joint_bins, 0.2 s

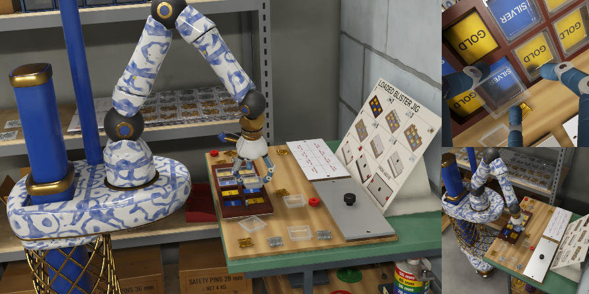R joints -4 22 -22 126 34 44 -73, 407 -26 75, 0 27 -96, 87 47 13, 66, tips 0 -41 147, 34 20 146, -36 21 147. Torso joints 543. Base. Camera 195 -1430 766, 8 92 -39, 99 -12 -6

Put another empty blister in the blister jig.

127 128 129 131 129 125 128 113 128 128 128 128 128 128 128 128 128 128 128 128 128
